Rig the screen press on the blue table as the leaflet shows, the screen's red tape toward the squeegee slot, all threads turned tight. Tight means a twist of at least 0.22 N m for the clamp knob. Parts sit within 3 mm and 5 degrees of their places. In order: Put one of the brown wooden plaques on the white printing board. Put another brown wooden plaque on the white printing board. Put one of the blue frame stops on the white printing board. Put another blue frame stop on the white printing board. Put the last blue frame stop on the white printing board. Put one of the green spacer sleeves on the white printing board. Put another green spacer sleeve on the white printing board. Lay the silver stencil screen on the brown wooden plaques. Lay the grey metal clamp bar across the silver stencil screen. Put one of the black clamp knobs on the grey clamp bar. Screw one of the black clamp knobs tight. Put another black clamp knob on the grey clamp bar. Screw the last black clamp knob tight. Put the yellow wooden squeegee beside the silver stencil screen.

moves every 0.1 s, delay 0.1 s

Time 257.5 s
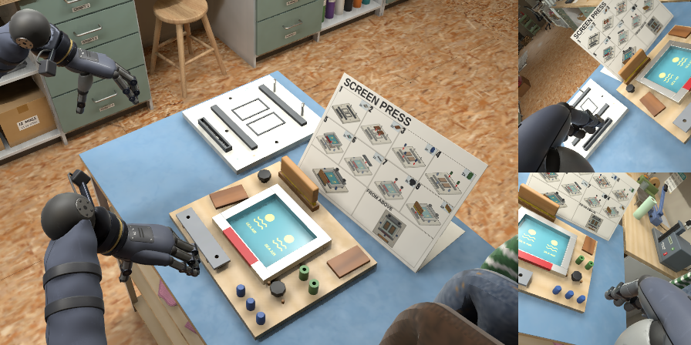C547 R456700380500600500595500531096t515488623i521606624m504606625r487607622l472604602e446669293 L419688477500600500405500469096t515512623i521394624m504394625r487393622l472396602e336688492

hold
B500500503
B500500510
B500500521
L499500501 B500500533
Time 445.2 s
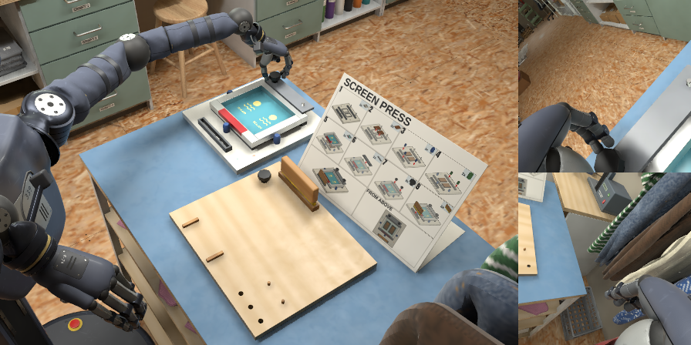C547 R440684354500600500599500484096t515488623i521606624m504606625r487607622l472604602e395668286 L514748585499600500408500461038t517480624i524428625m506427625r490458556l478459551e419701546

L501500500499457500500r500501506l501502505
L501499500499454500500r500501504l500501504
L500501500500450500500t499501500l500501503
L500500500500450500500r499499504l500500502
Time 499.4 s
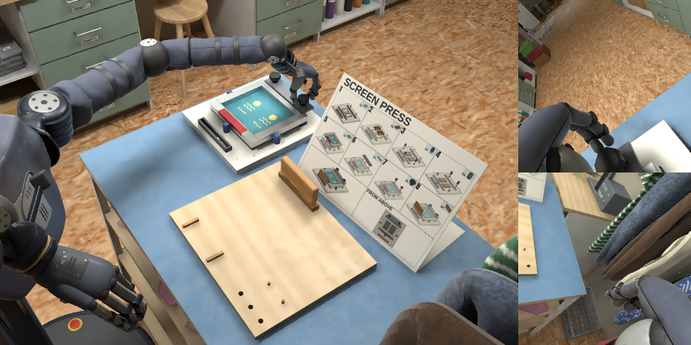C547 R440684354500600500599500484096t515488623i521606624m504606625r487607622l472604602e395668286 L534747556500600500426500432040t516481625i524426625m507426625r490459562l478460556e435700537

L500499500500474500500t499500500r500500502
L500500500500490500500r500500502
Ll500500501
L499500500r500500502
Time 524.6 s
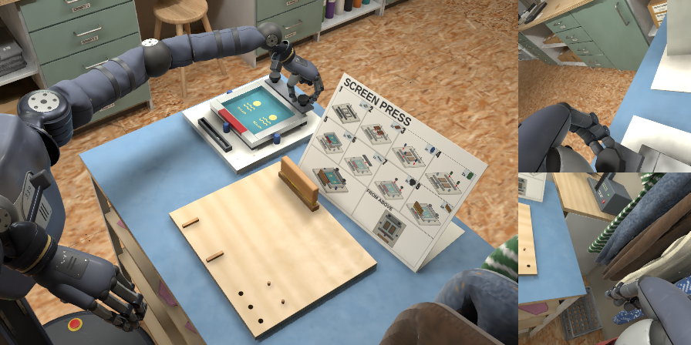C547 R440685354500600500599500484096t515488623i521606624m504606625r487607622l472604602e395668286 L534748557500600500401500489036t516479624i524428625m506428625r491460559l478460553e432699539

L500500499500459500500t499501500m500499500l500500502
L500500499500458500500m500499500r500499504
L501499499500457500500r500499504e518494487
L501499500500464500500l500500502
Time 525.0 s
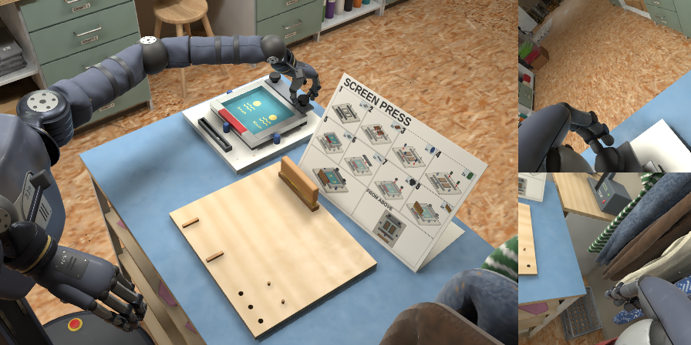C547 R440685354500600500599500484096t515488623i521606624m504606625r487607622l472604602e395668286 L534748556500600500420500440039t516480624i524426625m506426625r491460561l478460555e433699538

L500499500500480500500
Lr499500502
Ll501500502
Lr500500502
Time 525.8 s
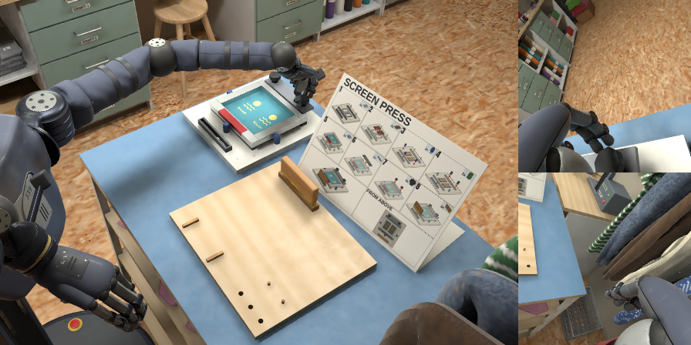C547 R440685354500600500599500484096t515488623i521606624m504606625r487607622l472604602e395668286 L534748556500600500444500417037t515479624i524427625m506427625r490460566l479461559e439697534

L500500500500506500500t500501500i500502500m500501500
L499500500500511500500t500496499i500502499m500502499
L500500500500525500500t500489498i500507499m500506499r500500498l500500498
L500500500500539500500t501482496i499509498m500509497r500500497l501500497
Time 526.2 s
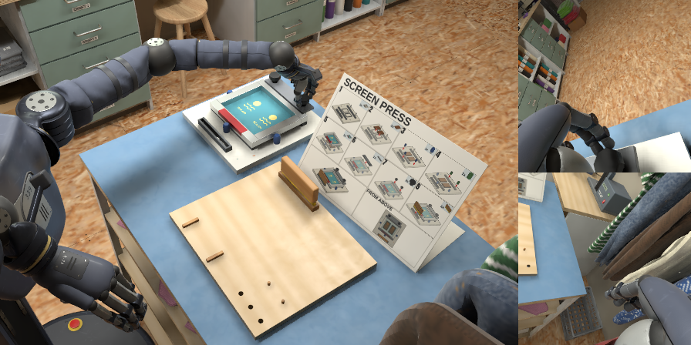C547 R440685354500600500599500484096t515488623i521606624m504606625r487607622l472604602e395668286 L534748556500600500436500423032t515477624i524430625m506430625r490460566l479461560e437697535

L500499500500543500500i499509498
L500499501500541499500t501482495i499509498m500509497r500500497l501499497
L500499501500539499500r500500497
L500499500500538499500l500500498
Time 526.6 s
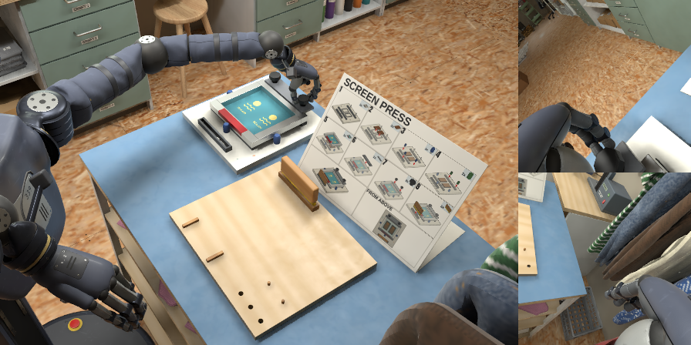C547 R440685354500600500599500484096t515488623i521606624m504606625r487607622l472604602e395668286 L534748556500600500402500479028t516475624i524432625m506432625r490460562l479460556e432699538

L500499500499536500500r500500497l500500498
L500499500499526500500
Lt499483496r500499497l500499498
hold
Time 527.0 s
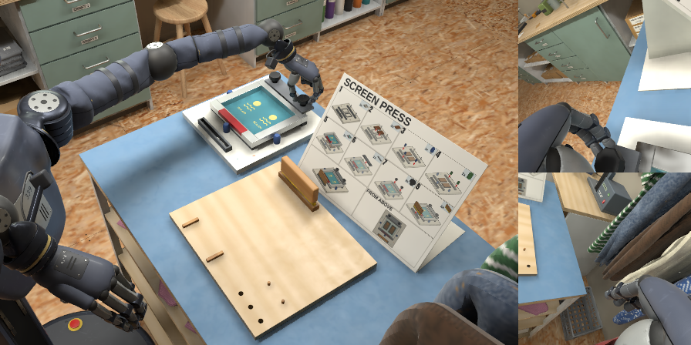C547 R440685354500600500599500484096t515488623i521606624m504606625r487607622l472604602e395668286 L534748556500600500402500520028t517475624i524432625m506432625r490460560l479460554e438700533

Lr500499498l500499498
hold
hold
Lt499483495r500499499
L500498500
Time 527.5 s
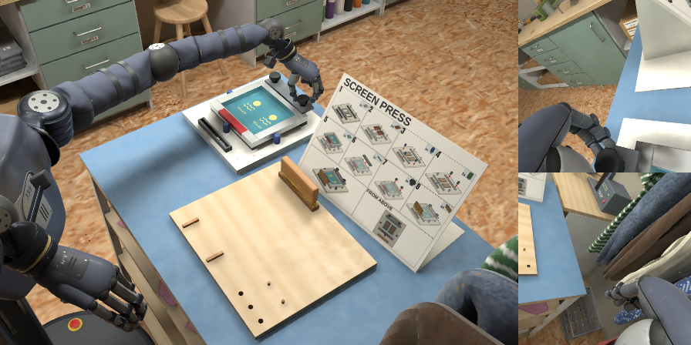C547 R440685354500600500599500484096t515488623i521606624m504606625r487607622l472604602e395668286 L534748556500600500402500522028t516475624i524432625m506432625r490459557l478459552e439700533

hold
Lr499499499l500500499
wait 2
L500498500500499499500t499488498i499506499m500505499
L500498500500495500500t500497500i500501500m500501500
L499498500500488500500t500501500i500499500m500499500
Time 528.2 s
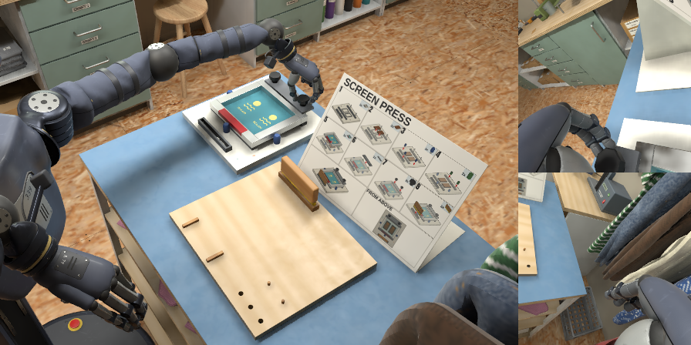C547 R440685354500600500599500484096t515488623i521606624m504606625r487607622l472604602e395668286 L534748556500600500402500519029t516476625i524432626m506432626r490458556l478458551e438700534

L499499501500480500500t500502500i500497500m500498500
L499500500500471500500t501503499i500496499m500497499e483493513
L500500500500465500500t501504500i500495500m500495500r500501501l500500501
L500500499500461500500t500503500r500501504l501502503
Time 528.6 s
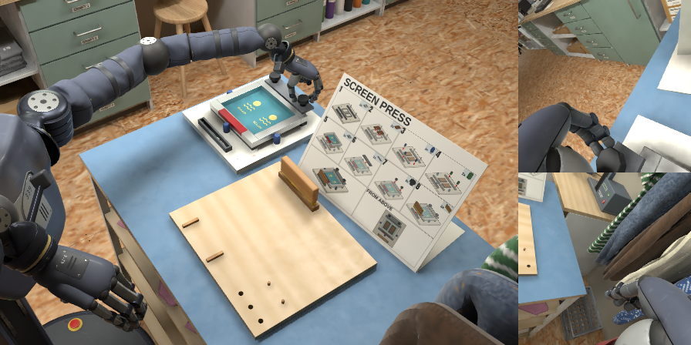C547 R440684354500600500599500484096t515488623i521606624m504606625r487607622l472604602e395668286 L534748557500600500401500486035t516479624i524429625m506429625r490458556l478459551e433699538

L500500499500459500500t499502500l500501504
L501500499500457500500r500501507l501503504
L501500499500456500500l501501505
L500500500500467500500r500500504
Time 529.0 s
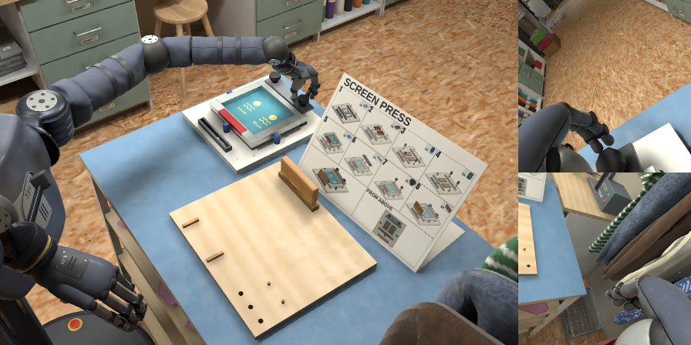C547 R440685354500600500599500484096t515488623i521606624m504606625r487607622l472604602e395668286 L534747557500600500433500425041t516481624i524426626m506426625r490459563l478461556e436698536

L500500500500485500500r500500502l500499503
Lr500500502l500500502
hold
L499500500500500501500
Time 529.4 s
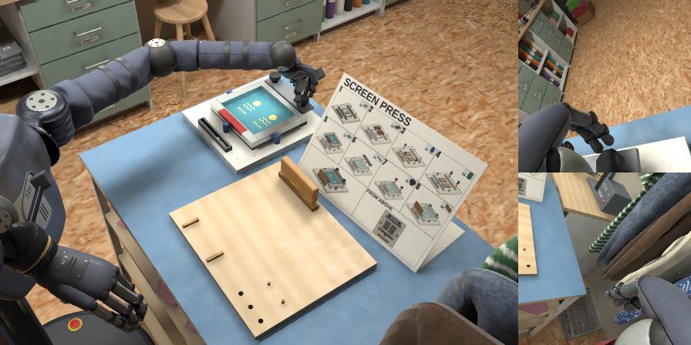C547 R440684354500600500599500484096t515488623i521606624m504606625r487607622l472604602e395668286 L534747557501600500444500417041t515481624i524426626m506426625r490459565l478461559e438698534

L500500499
Lt500495500i499506500m500505500
L500500500500501500500t500489500m500511500
L499500500500503500500i500506500m500505500
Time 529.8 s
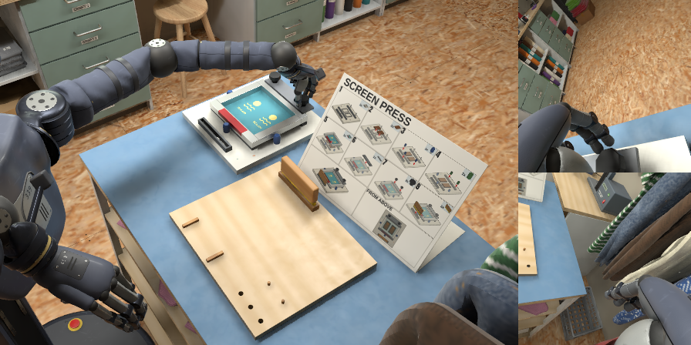C547 R440685354500600500599500484096t515488623i521606624m504606625r487607622l472604602e395668286 L534747556500600500444500417032t516477624i524430626m506430626r490459566l478461560e439698534

L499500500500507500500t499501500i500506500m500506500
L500501500500513500500t499496499i500503499m500503498
L500501500500528500500t500490497i499506498m500507497r500500498l501499498
L499500500500541500500t501481495i499507497m500508496r500500497e482497514
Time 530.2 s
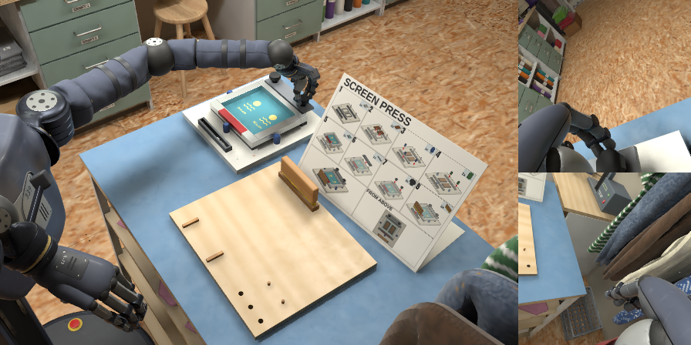C547 R440685354500600500599500484096t515488623i521606624m504606625r487607622l472604602e395668286 L534748556500600500431500427030t516477625i524432626m506432626r490459566l478461559e437698535

L499500500500544500500t501481495i499508498m500509497l501499497
L500499500499541499500r500500497
L500499500499539499500t499483496i499509498r500500497l501500498
L500499500500537499500l500500498
